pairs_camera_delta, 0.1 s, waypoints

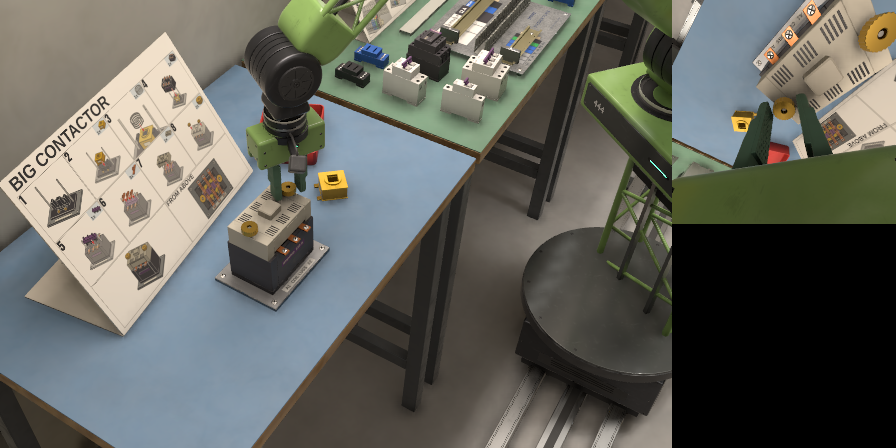R -77 -51 1308, -1 70 71, -87 35 -35, 32. Base. Camera 1024, 1 -70 -71

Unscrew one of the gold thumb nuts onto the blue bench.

position x=+0 y=+0 z=+0 rotation rx=-0.1 ry=+14.6 rz=+14.8 grip=-1 | base forward=+0 left=+0 turn_left=+0.0
